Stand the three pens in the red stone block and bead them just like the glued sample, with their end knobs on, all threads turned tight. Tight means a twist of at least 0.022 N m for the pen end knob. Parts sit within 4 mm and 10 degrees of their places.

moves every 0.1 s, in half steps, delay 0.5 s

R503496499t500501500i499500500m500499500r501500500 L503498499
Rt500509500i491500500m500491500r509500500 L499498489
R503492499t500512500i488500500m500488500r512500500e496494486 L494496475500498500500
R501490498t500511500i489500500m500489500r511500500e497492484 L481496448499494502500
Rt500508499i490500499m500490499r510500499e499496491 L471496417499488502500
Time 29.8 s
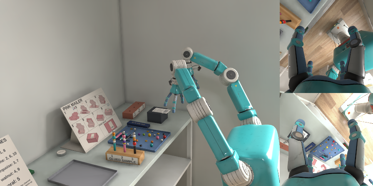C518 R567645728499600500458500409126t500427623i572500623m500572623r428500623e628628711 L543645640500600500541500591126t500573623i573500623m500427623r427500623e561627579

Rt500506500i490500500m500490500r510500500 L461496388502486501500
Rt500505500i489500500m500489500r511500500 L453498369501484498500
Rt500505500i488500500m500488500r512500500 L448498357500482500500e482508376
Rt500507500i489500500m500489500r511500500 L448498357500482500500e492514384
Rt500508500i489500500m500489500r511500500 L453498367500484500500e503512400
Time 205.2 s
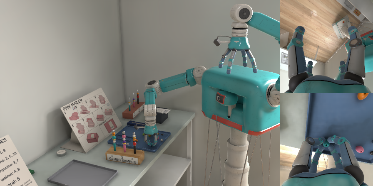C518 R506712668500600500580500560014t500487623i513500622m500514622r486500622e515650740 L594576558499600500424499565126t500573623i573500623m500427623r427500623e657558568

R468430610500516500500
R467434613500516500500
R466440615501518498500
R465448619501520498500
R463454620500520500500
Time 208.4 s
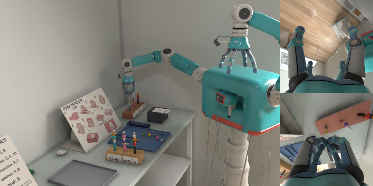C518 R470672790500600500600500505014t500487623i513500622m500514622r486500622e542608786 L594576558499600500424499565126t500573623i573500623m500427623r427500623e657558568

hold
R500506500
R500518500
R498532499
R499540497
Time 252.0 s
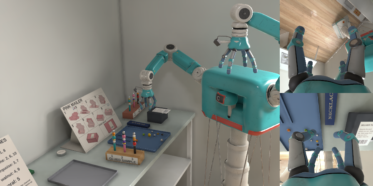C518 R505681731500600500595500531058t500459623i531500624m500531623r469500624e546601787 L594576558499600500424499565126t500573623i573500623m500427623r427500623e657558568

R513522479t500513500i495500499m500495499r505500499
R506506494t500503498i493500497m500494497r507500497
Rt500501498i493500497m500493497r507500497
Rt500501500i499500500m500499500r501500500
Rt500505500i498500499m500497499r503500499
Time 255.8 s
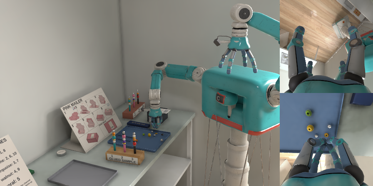C518 R514704711500600500593500537006t500490623i509500623m500510623r490500623e530629778 L594576558499600500424499565126t500573623i573500623m500427623r427500623e657558568

Rt500455499i569500486m500546500r432500487
Rt500465495i548500484m500536496
Rt500483496m500524495r475500487
Rt500489496i511500493m500515495r489500492
Ri507500494m500508497r492500494
Rt500501498i507500494m500500498r492500494
R502500501500508500500t500511499m500490499
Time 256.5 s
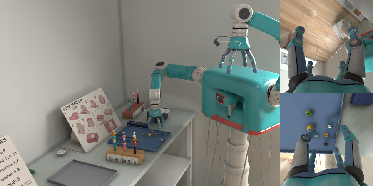C518 R515704711500600500593500537086t500448629i565500626m500547629r435500627e530629778 L594576558499600500424499565126t500573623i573500623m500427623r427500623e657558568

R502504501500516500500t500513500m500489500
R502512501500528500500t500511500m500489500
R504516499500536500500t500507500m500489500e497506497
R504514499500530500500t500505500m500489500
R503506499499520502500t500504500m500489500
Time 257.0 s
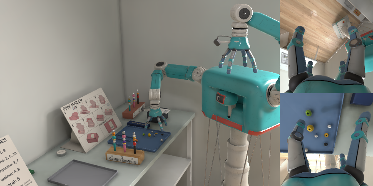C518 R515704711500600500593500537126t500429623i592500612m500571624r406500611e530629778 L594576558499600500424499565126t500573623i573500623m500427623r427500623e657558568

R502502501500512500500t500505500m500489500
R502498501500504500500t500507500m500489497
Rt500508500m500488493
R500498500t500508499m500488489
Rt500507497m500489490
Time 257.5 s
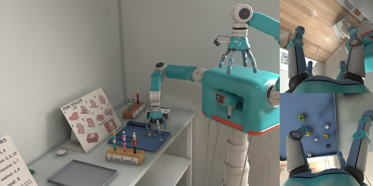C518 R515708711500600500599500514096t500445623i595500610m500554624r404500609e529630778 L594576558499600500424499565126t500573623i573500623m500427623r427500623e657558568

Rt500508495m500489494
Rt500510492m500489497
Rt500513490m500488499
Rt500511493m500495500
Rt500508496m500495500
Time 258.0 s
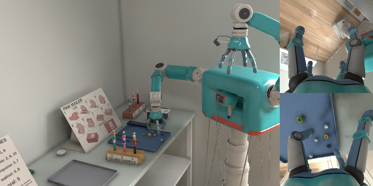C518 R515708711500600500600500509068t500455623i595500610m500536617r404500609e529631778 L594576558499600500424499565126t500573623i573500623m500427623r427500623e657558568

Rt500505499
Rt500505500
Rt500505500
Rt500502500
Rt500503498i500500499m500497498r501500501
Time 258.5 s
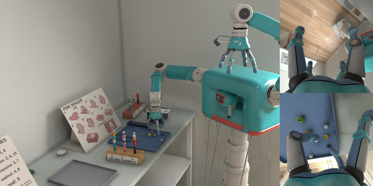C518 R515708711500600500600500509036t500471612i595500610m500521611r404500609e529631778 L594576558499600500424499565126t500573623i573500623m500427623r427500623e657558568

Rt500503500i501500499m500499500r499500499
Rt500501499m500498499r500500499
Rt500501500i500500499m500497499r502500501
Ri503500497m500499500r499500499
Rt500502499i501500499m500498499r499500499
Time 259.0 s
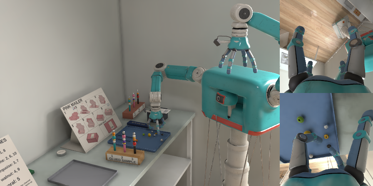C518 R515708711500600500600500509027t500478611i595500610m500518611r404500609e529631778 L594576558499600500424499565126t500573623i573500623m500427623r427500623e657558568

R502500501t500502501i505500495m500503501r497500497
R499510502i503500497r497500497
R499522504
R499536504i503500497m500501501
R499542502i506500495
R499534502
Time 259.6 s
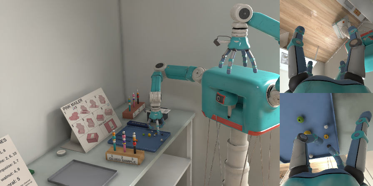C518 R515708711500600500600500509021t500481610i592500612m500515610r407500612e529631778 L594576558499600500424499565126t500573623i573500623m500427623r427500623e657558568

R502520501t500504500i504500497m500496500r496500496
R502508501t500505500m500495500
Rm500495500
Rt500504500m500495500
Rt500499500m500499500
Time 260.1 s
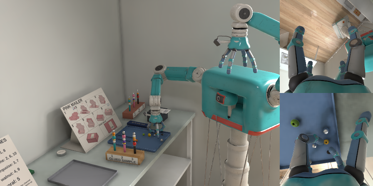C518 R515716711500600500600500509022t500482611i593500612m500518611r408500612e529635777 L594576558499600500424499565126t500573623i573500623m500427623r427500623e657558568

Rt500501499i498500501m500497498r497500498
Rt500502498i495500504m500495497r501500500
Rt500503498i495500504r503500502
Ri495500504r505500504
Ri495500504r505500504
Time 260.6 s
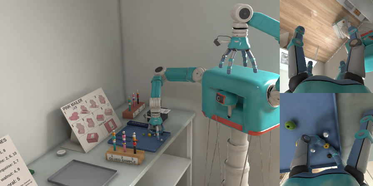C518 R515719711500600500600500509013t500487611i596500609m500514611r408500612e529637777 L594576558499600500424499565126t500573623i573500623m500427623r427500623e657558568

Ri495500504
R499498502t500502499i494500504m500497498r505500504
R499490502m500497499r505500504
R499478502
R500458500t500501500i497500502m500498500r502500501
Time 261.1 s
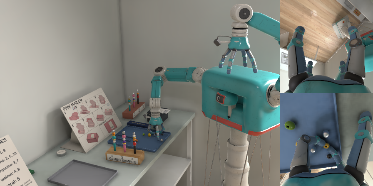C518 R515719711500600500600500509012t500487610i591500613m500512610r407500612e529637777 L594576558499600500424499565126t500573623i573500623m500427623r427500623e657558568

R500436506i499500500m500498499r499500499
R494422530i501500499
R486416556t500502499m500497498
R479416584500502500500
R476420599
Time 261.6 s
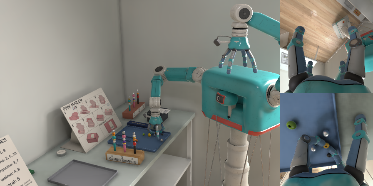C518 R514717712500600500600500509012t500487610i585500617m500513611r411500615e529636777 L594576558499600500424499565126t500573623i573500623m500427623r427500623e657558568

R473428609
R469432612
R468438616500502500500
R469446618e559442500
R468456622500502500500
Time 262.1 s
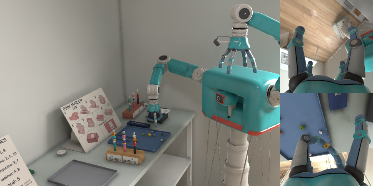C518 R512697723500600500600500509012t500487611i585500617m500513611r413500616e537615784 L594576558499600500424499565126t500573623i573500623m500427623r427500623e657558568

R468462624
R467470626
R466478628503500499500
R466488628502502501500
R468494629
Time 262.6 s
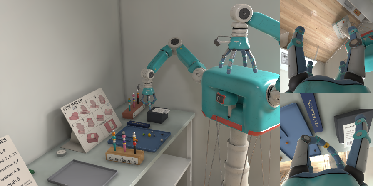C518 R504680753500600500600500507012t500487611i585500617m500513611r413500616e557589787 L594576558499600500424499565126t500573623i573500623m500427623r427500623e657558568

R468496630
R466496628
R468498618
R471498606502502501500
R479496582
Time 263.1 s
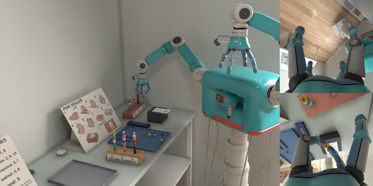C518 R495673787500600500600500506012t500487611i585500617m500513611r413500616e560588788 L594576558499600500424499565126t500573623i573500623m500427623r427500623e657558568

R487496553
R495496528
hold
hold
hold
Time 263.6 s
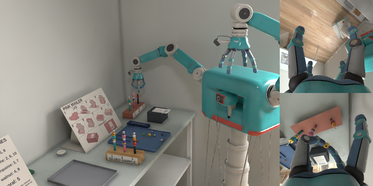C518 R487673820500600499600500505012t500487611i585500617m500513611r413500616e550601789 L594575558499600500424499565126t500573623i573500623m500427623r427500623e657558568

hold
hold
hold
R499510502
R499522504
R501524504
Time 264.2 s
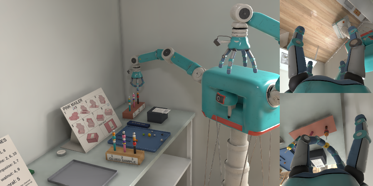C518 R485673827500600500600500505012t500487611i585500617m500513611r413500616e546607789 L594575558499600500424499565126t500573623i573500623m500427623r427500623e657558568

R501516503
R502510501
R502508501
R500506500
hold
hold
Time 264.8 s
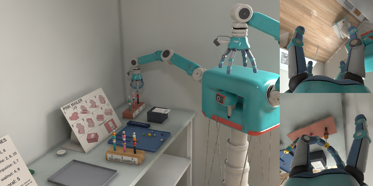C518 R485677828500600500600500504012t500487611i585500617m500513611r413500616e545609789 L594576558499600500424499565126t500573623i573500623m500427623r427500623e657558568

R502496501
hold
hold
hold
hold
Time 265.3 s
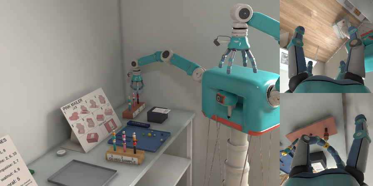C518 R485679827500600500600500504012t500487611i585500617m500513611r413500616e544610789 L594576558499600500424499565126t500573623i573500623m500427623r427500623e657558568

R500508500
R500518500
R499524502
R499522502
R500512500
hold
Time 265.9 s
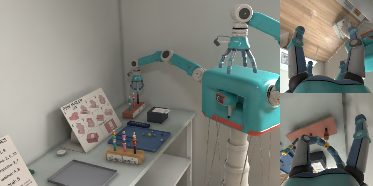C518 R485679827499600500600501504012t500487611i585500617m500513611r413500616e544609789 L594576558499600500424499565126t500573623i573500623m500427623r427500623e657558568

hold
Ri501500500m500498499
Rt500501500m500499500r499500499
Rt500499500i499500500m500501500r499500500
Rt500498500m500502500
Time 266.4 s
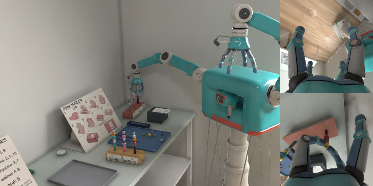C518 R485685827500600500600500505012t500487611i585500617m500513611r413500616e543612789 L594575558499600500424499565126t500573623i573500623m500427623r427500623e657558568

Rt500496500i499500500m500504500r499500499
Rt500496500m500504500
Ri504500498m500504500r497500498
Rt500498500i506500496r493500495
Ri507500495r492500494
R500498500i507500495
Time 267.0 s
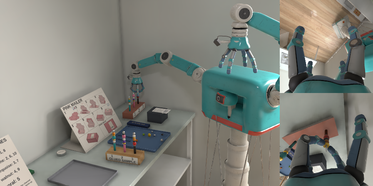C518 R485684827500600500600500505015t500486611i584500617m500514611r414500617e543612789 L594576558499600500424499565126t500573623i573500623m500427623r427500623e657558568

R500496500i506500495r496500496
R500490500i504500497
R500480500r498500498
R500454500i502500499r498500498
R501432496500498500500t500501500m500499500r497500497
